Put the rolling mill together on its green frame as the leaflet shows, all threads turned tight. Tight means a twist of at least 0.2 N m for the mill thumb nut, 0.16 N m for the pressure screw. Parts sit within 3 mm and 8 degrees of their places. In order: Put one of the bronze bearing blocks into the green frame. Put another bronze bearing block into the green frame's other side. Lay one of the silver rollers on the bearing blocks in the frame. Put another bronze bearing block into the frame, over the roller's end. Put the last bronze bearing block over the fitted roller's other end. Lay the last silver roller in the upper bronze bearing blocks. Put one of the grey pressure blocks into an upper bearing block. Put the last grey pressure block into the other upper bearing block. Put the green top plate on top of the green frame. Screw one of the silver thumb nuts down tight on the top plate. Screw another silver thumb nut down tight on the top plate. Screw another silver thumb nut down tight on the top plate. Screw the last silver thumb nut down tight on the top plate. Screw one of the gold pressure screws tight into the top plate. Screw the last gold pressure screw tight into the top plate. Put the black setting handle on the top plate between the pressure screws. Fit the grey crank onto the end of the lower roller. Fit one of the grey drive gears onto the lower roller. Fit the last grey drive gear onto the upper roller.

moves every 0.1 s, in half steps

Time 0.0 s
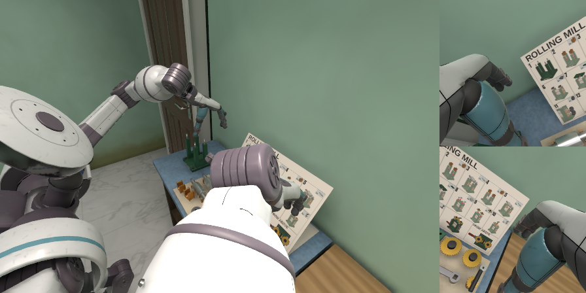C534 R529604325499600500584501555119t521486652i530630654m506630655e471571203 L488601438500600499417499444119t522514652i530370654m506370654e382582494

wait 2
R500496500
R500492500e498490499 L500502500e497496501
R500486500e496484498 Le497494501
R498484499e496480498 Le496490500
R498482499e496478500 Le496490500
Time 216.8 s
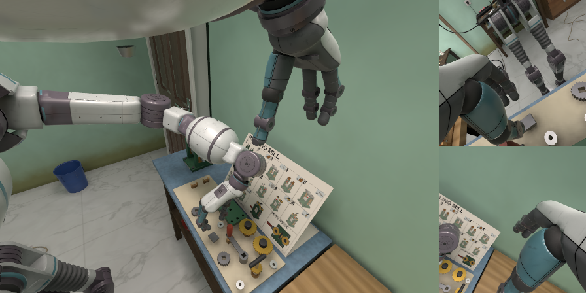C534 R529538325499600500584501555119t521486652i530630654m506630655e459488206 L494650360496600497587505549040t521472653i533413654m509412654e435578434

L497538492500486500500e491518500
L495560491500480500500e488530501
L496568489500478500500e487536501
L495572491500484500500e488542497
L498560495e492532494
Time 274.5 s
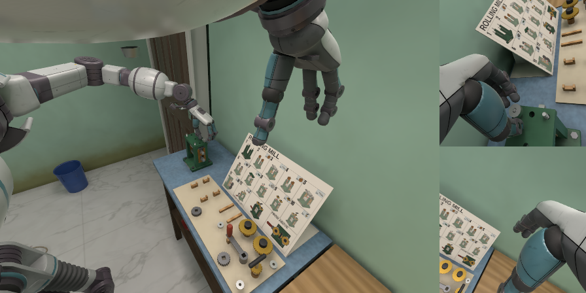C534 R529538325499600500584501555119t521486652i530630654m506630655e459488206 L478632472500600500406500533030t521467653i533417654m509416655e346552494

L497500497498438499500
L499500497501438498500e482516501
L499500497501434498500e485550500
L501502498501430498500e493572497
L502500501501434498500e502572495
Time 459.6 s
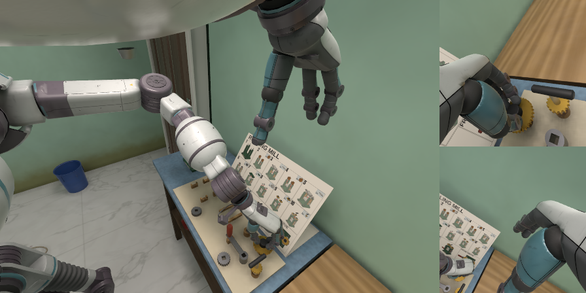C534 R529538325499600500584501555119t521486652i530630654m506630655e459488206 L536659346505600499402505522018t522460653i534423654m508422654e439561433

L500488500
L502466501
L501436503e495454511
L497412507e493436516
L488400523e482426531
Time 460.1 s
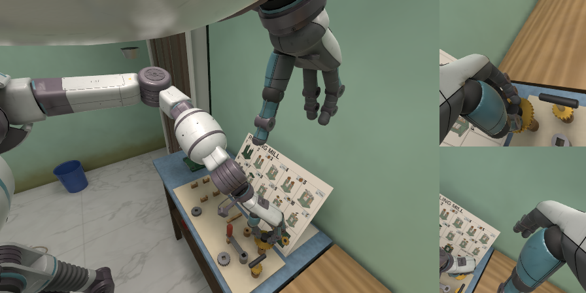C534 R529538325499600500584501555119t521486652i530630654m506630655e458488206 L536648346505600499403505522018t522460653i534423654m508422654e438553435

L473404545e469428550
L467408564e454430563
L465412574e446432566
L460420581e439436567
L455434587e433444571
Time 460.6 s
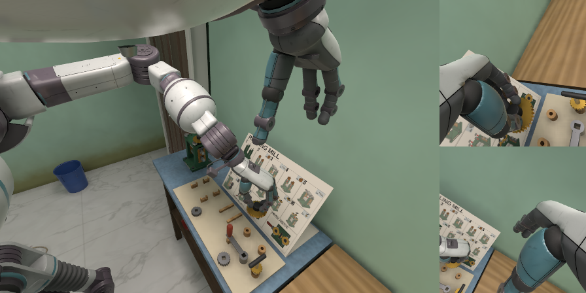C534 R529538325499600500584501555119t521486652i530630654m506630655e458488206 L528625361506600499403506522018t522460653i534423654m508422654e427536450

L449450593e425456574
L446464601e419466573
L445472604e416472570
L444480606e413478568
L444484606e410484565
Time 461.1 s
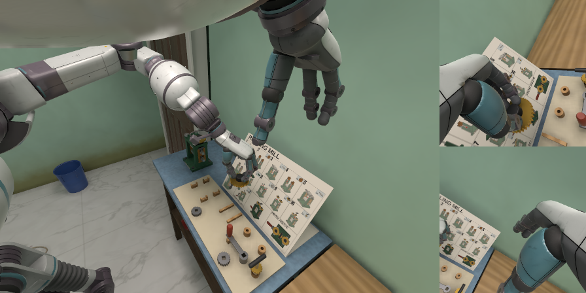C534 R529539325499600500584501555119t521486652i530630654m506630655e459488206 L515617385506600498403506522018t522460653i534423654m508422654e407528468

L446482607e408482558
L446482605e406482554
L445484604e406484548
L445482604e403486544
L445480604e401490541
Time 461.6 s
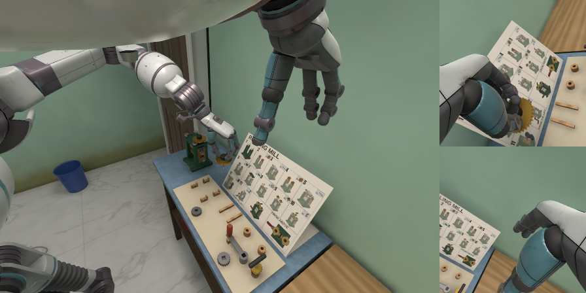C534 R529538325499600500584501555119t521486652i530630654m506630655e459488206 L501612411506600498403506522018t522460653i534423654m508422654e383525481

L445482604e403494536
L445484604e403496531
L446482605e403496527
L445482604e404502523
L445482604e405510521
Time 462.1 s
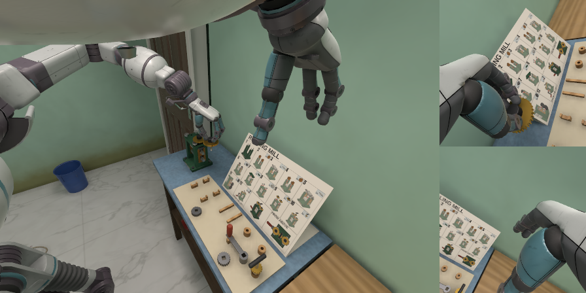C534 R529538325499600500584501555119t521486652i530630654m506630655e459488206 L487608437506600498403506522018t521460653i534423654m508422654e358525489

L445482603e409512516
L447482603e413516514
L447480603e414518510
L445486604e422524507
L445490604e426524504
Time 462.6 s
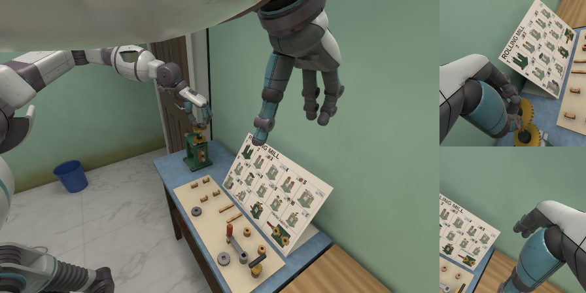C534 R529538325499600500584501555119t521486652i530630654m506630655e459488206 L473604463506600498403506522018t521460653i534423654m508422654e336529493

L445502603e431526502
L446516601e438528501
L452530592e452530500
L462546575e467530501
L474554548e482524501
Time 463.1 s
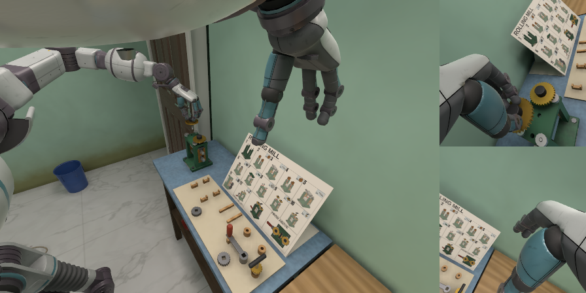C534 R529538325499600500584501555119t521486652i530630654m506630655e459488206 L460610487506600498403506522018t521460653i534423654m508422654e322537493

L489546524
L496536505
L501516498
hold
hold
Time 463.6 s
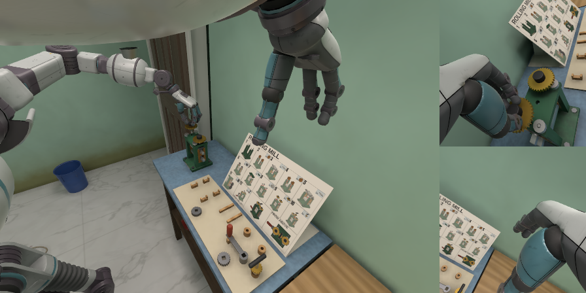C534 R529538325499600500584501555119t521486652i530630654m506630655e458488206 L459617490505600498403506522018t521460653i534423654m508422654e322539493

hold
hold
hold
L498500499
L495504496501500498500
L494506495
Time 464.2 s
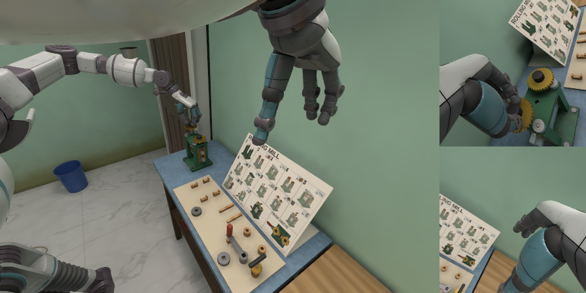C534 R529538325499600500584501555119t521486652i530630654m506630655e459488206 L458618489506600498403506522018t521460653i534423654m508422654e321540493

L496508498501500498500
L500508500
L500510500
L500510500
L500510500
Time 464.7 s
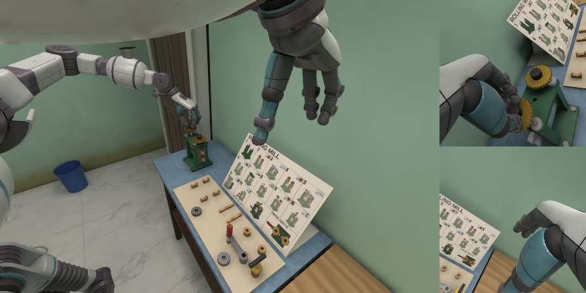C534 R529538325499600500584501555119t521486652i530630654m506630655e459488206 L458621489506600499403506522018t521460653i534423654m508422654e321541493

L498510499
L498508499
L500508500
L500508500
L500510500
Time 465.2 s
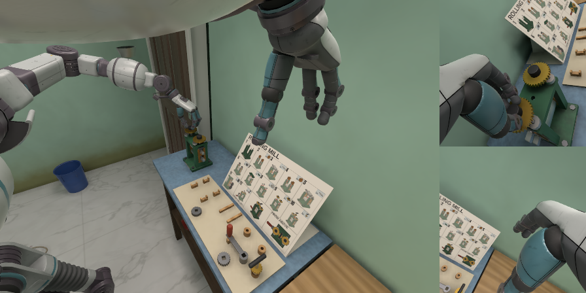C534 R529538325499600500584501555119t521486652i530630654m506630655e459488206 L458623489506600499403506522018t521460653i534423654m508422654e321542493

L500510500
L500498500
hold
hold
hold
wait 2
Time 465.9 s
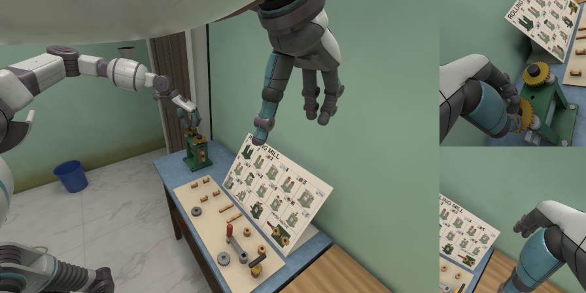C534 R529538325499600500584501555119t521486652i530630654m506630655e459488206 L458624489506600499403506522017t521460653i534423654m508422654e321542493

L500498500500504500500
L499500502500524500500e510526502
L500500504499548502500
L500500504497564501500
L500500504497572501500
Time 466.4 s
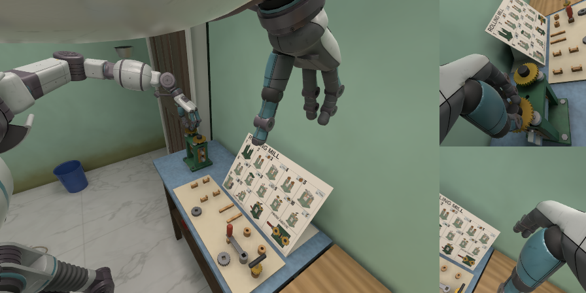C534 R529538325500600500584501555119t521486652i530630654m506630655e458488206 L458623490505600496415506552017t522460653i534423654m508422654e326547494

L500500504498576499500
L500500504500578500500e581516501
L500500504500578500500
L501498503501578503500t502481494i498513496m500510496
L501500503501578503500e598506491
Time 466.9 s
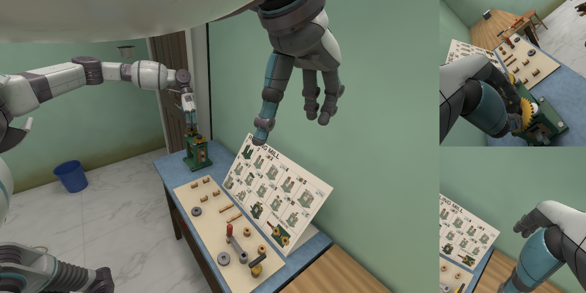C534 R529538325500600499584501555119t521486652i530630654m506630655e458488206 L458623490504600494465507594017t522459653i534422655m508422654e344552494

L502500505501578503500
L500498504501576503500
L500498504501576503500e591498482
L501498503501558503500
L498498504501530503500
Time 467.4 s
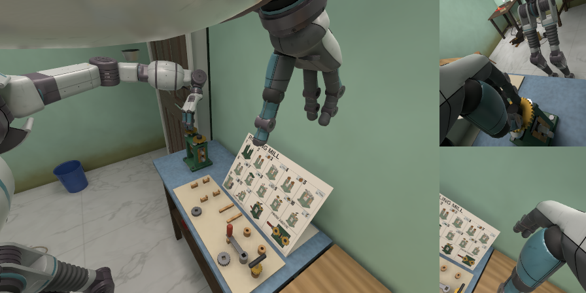C534 R529539325499600499584501555119t521486652i530630654m506630655e459488206 L459623490500600493523507597017t522459653i534422655m508422654e365553490

L498498504
hold
L497498503502500501500
hold
hold
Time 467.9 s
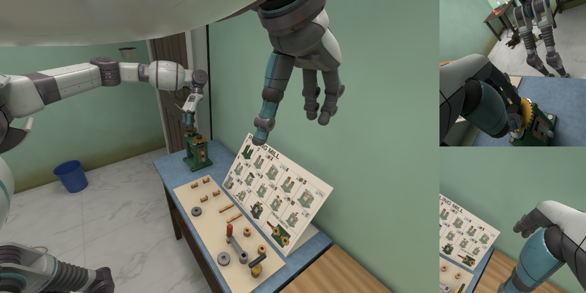C534 R529538325499600500584501555119t521486652i530630654m506630655e458488206 L459623490499600493524507597017t522459653i534422655m508422654e367553490

L500498500500500500500
hold
hold
hold
L500498500
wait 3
L500500500t501483495i498512497m500509497
Lt500492498i499505499m500504499
Lt500501500i500499500m500499500
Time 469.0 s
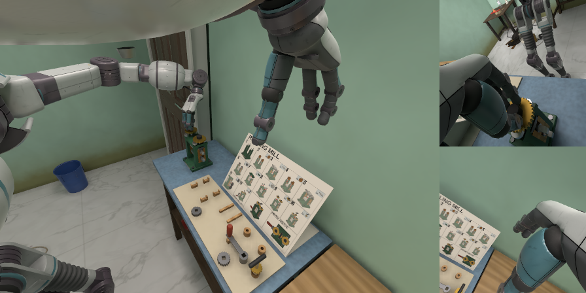C534 R529538325499600500584501555119t521486652i530630654m506630655e459488206 L459623490500600493524507597020t522461653i534421655m508421654e367553490

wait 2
Lt500500499i500499500m500499500
Lt500502500i500498500m500498500
Lt500506500i500495500m500495500
Lm500494500
Lt499505500i500498500m500497500
Lt499503500m501500500
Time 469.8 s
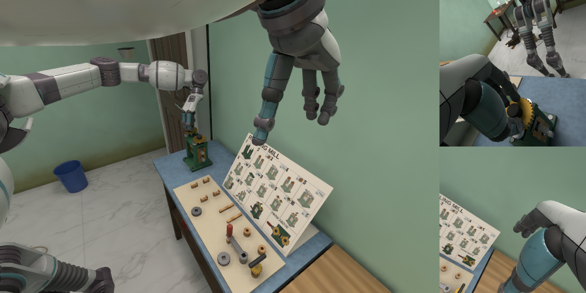C534 R529538325499600500584501555119t521486652i530630654m506630655e459488206 L459623490500600493524507597031t522467653i534416655m508415654e367553490

L500500500502482501500m501502500
L501502498504460500500t499500500
L499500488504460500500t500499500m500501500
L495498476501478498500
L501498472e486494502
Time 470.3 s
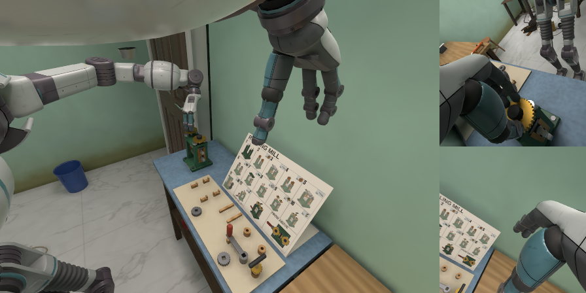C534 R529538325499600500584501555119t521486652i530630654m506630655e459488206 L459624488500600496503504600036t520473654i534416655m509416654e360553492

L508498477t502493499
L513498482t503488499
L512500483t501485498
L510500483t501481497
L506500481t501478497
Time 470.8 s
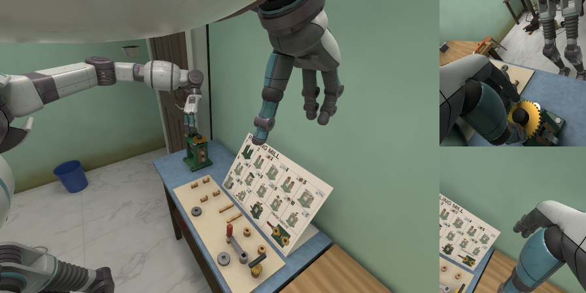C534 R529538326499600499584501555119t521486652i530630654m506630655e459488206 L461624486501600496503504600044t520480655i534416655m509416654e361552491

L503498479t503476496
L502498477t505473495
L498498475t508470495
L494498475t511469494
L488496477t516468494
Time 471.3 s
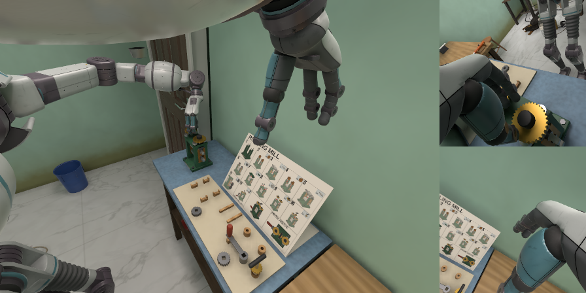C534 R530539326499600499584501555119t521486652i530630654m506630655e458488206 L463624483501600496504504600037t507473653i534416655m509417654e362553491

L482496481t520471494
L476494489t519481496
L482496496t502509503
L489502500t496519506
L493504501t496520505
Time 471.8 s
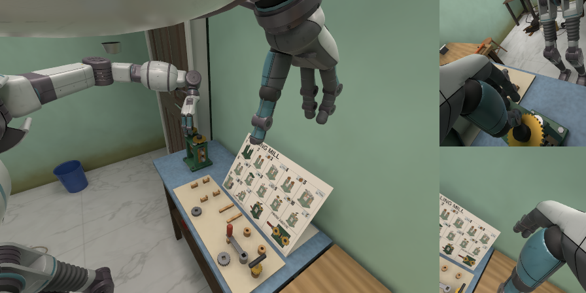C534 R528538325500600500584500555119t521486652i530630654m506630655e458488206 L459623480501600495503505600017t524454650i534416655m509417654e358553492

L495502502t497514503
L490504507t497515503
L491504511t497517503
L489504515t497518503
L492504518t499520503e493494501
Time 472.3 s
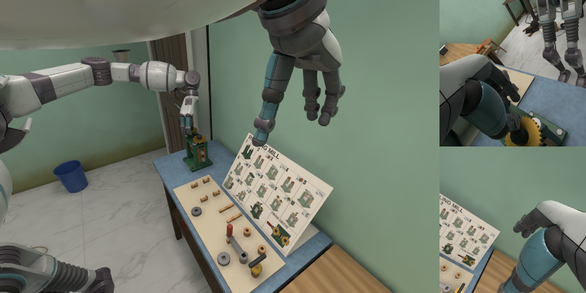C534 R529538324499600500584501555119t521486652i530630654m506630655e458488206 L457623479501600495503505600020t521457651i534416655m509417654e356553492

L495504522t499523503
L498504523t499525504
L502506525t498528504
L504506526t496530504
L507506527t495533504
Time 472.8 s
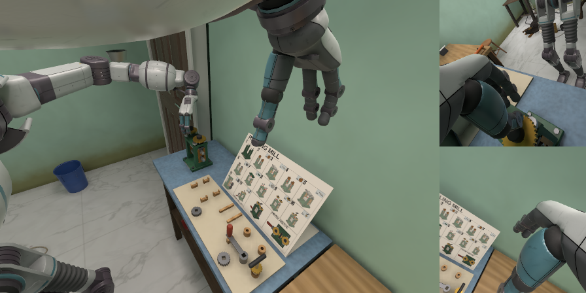C534 R528538324500600500584500555119t521486652i530630654m506630655e459488206 L456623481500600495503505600020t528457651i534416655m509417654e355552492

L512508527t491534503
L518508519t487526501
L516504507t495499500
L513498499t500484499
L510498498t502479499
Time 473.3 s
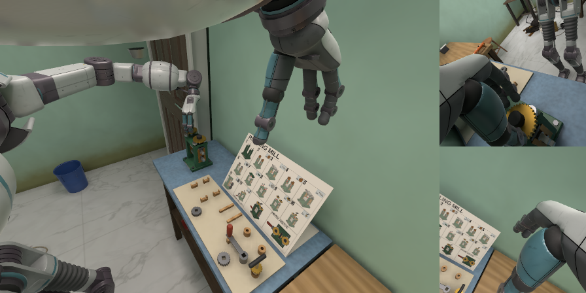C534 R529539326499600499584501555119t521486652i530630654m506630655e459488206 L459624486501600495503505600047t519483655i534416655m509417654e358553492

L508500497t502483498
L510500493t502480498
L511500490t503479497
L511500485t504477497
L508498482t504475496
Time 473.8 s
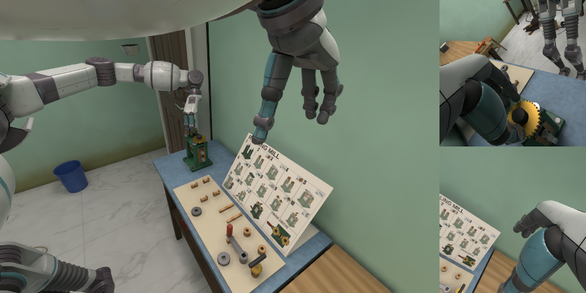C534 R529538326499600499584501555119t521486652i530630654m506630655e459488206 L461624486501600496503504600043t519480654i534416655m509417654e361553492

L504498477t504473495
L500498476t505471495
L496498474t508468494
L494498475t513467494
L487496479t518468493e490494502
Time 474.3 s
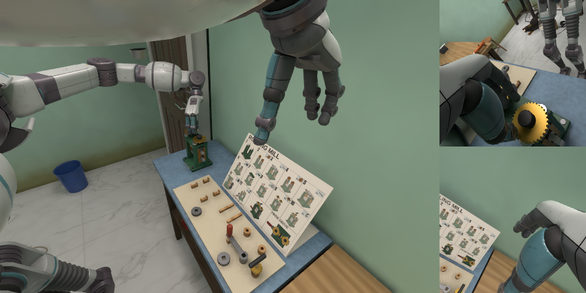C534 R530539326499600499584501555119t521486652i530630654m506630655e458488206 L463625482501600496504504600031t507468652i534416655m509417654e362553491

L481494485t520475494
L483494495t508501500
Lt498517505
L502506501t496520506
Lt496515504
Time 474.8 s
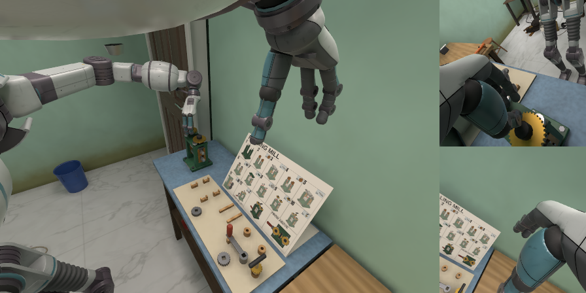C534 R528538325500600500584501555119t521486652i530630654m506630655e458488206 L460623480501600495503505600017t526453650i534416655m509417654e359552492

L504504502t495517504
Lt494518504
Lt494519503
Lt494520503
L497506507t495521503
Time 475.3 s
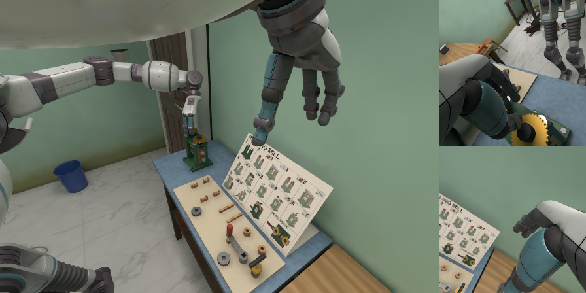C534 R529538325500600500584501555119t521486652i530630654m506630655e459488206 L460623479501600495503505600021t522458651i534416655m509417654e359552492

L495506506t495523503
L490506507t497524503
L487508510t498525502
L487508514t500525502
L486508518t502525502
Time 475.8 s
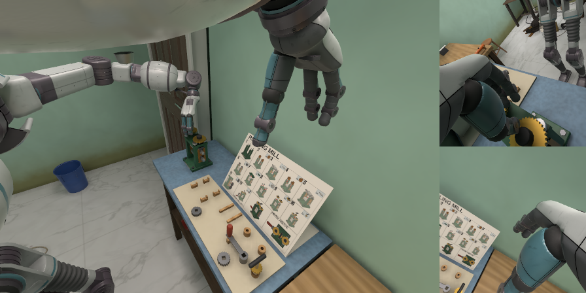C534 R529538324499600500584501555119t521486652i530630654m506630655e459488206 L459623478501600495504505600026t516462652i534416655m509417654e357552492

L487508520t505526503
L487508525t507527503
L488506527t509528504
L489506530t510530504
L492508532t511533504
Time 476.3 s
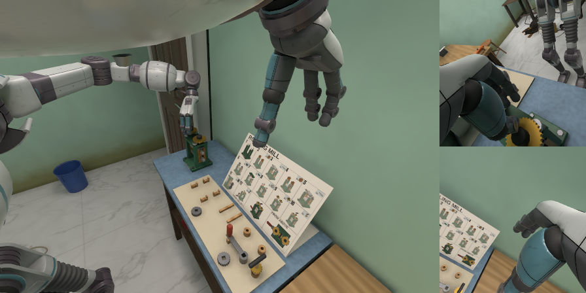C534 R529538324499600500584501555119t521486652i530630654m506630655e458488206 L457623479501600495504505600022t518459651i534416655m509417654e356553492

L494510532t510535503
L501512533t505537503
L506514531t499538502
L512508516t494506500
L513498506t494480499
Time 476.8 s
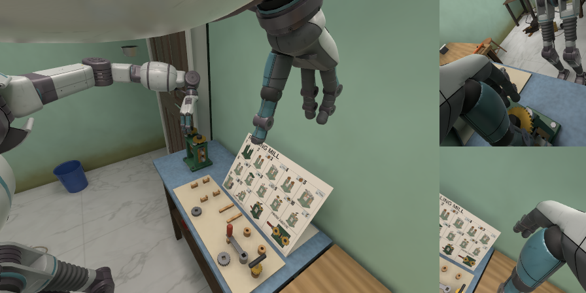C534 R529538326499600499583501555119t521486652i530630654m506630655e459488207 L457625486501600495503505600058t527495655i534416655m509417654e356553493

L511494500t495474499e514492498
L510496498t496476498
L510500498t497479497
L511500494t498476497
L511500490t499475496
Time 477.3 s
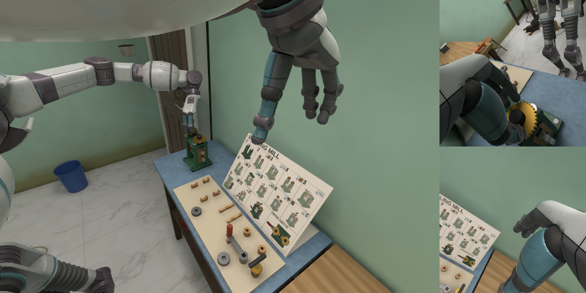C534 R529538326500600499584501555119t521486652i530630654m506630655e459488206 L460624487501600495503505600042t519479654i534416655m509417654e360553492

L511498485t502475496
L509498480t502473495
L505498478t504471494
L502498477t507470494
L497498477t511469493
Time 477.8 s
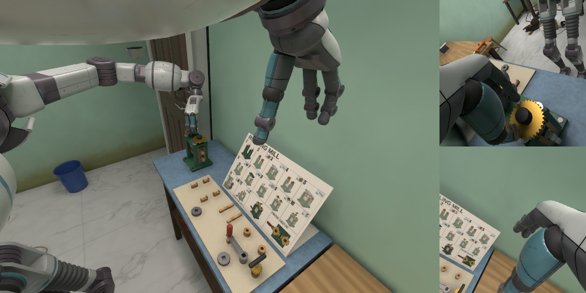C534 R529539326499600499584501555119t521486652i530630654m506630655e459488206 L463625485501600496503504600037t510474653i534416655m509417654e362553491

L493496477t516470493
L487494481t518474494
L482494487t514494499
L488500492t500515505
L492506494t497520506
